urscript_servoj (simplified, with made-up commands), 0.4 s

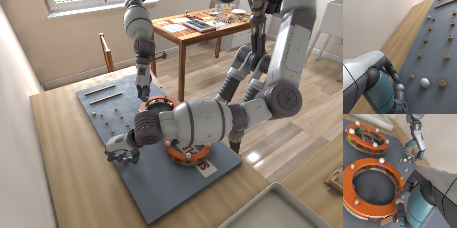R joints 102 50 -111 115 44 -36 43, 623 -86 826, 2 1 -100, 70 71 2, 4, tips 24 40 133, 27 72 136, 8 56 78. L joints 67 29 -44 69 63 -57 -26, 868 169 782, 2 -1 -100, -71 71 -2, 12, tips 24 -35 133, 26 -81 135, 9 -54 93. Torso joints 488. Base. Camera 989 676 1428, -43 -63 -64, -82 57 -1
right: servoj([1.7793, 0.8690, -1.9288, 2.0111, 0.7635, -0.6204, 0.7478])
right: rq_move(247)
right: set_thumb([0.024, 0.040, 0.133])
right: set_index([0.027, 0.072, 0.136])
right: set_middle([0.008, 0.056, 0.078])
left: servoj([1.1731, 0.5063, -0.7713, 1.2104, 1.1044, -0.9879, -0.4524])
left: rq_move(228)
left: set_thumb([0.024, -0.035, 0.133])
left: set_index([0.026, -0.081, 0.135])
left: set_middle([0.009, -0.054, 0.093])
set_torso([0.488])
set_base([0.000, 0.000, 0.0000])

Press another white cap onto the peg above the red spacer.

right: servoj([1.7535, 0.8617, -1.9257, 1.9913, 0.7427, -0.6091, 0.7510])
right: rq_move(255)
right: set_thumb([0.025, 0.054, 0.127])
right: set_index([0.029, 0.059, 0.129])
right: set_middle([0.009, 0.056, 0.078])
left: servoj([1.1671, 0.4961, -0.7721, 1.1874, 1.1041, -0.9726, -0.4690])
left: set_index([0.026, -0.082, 0.135])
left: set_middle([0.008, -0.054, 0.093])
set_base([0.000, 0.000, 0.0001])
